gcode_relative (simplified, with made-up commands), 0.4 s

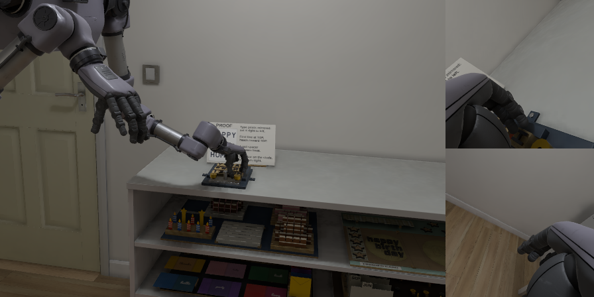R 429 -247 345, 0 0 -100, 100 0 0, 96, tips 15 -12 123, 26 105 124, 5 106 125, -16 106 122, -40 102 103. L 389 494 46, 9 24 -97, -34 -90 -26, 37, tips 13 -18 125, 23 -70 126, 5 -70 125, -11 -40 66, -27 -38 59. Base. Camera 995 -967 558, -40 88 -26, 90 43 4

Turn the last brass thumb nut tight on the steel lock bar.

T2 G91 G1 X18.5 Y4.5 Z-0.3 A0.0 B0.0 C0.0 S26.8
T2 M100 (thumb) 1.2 -5.6 0.0
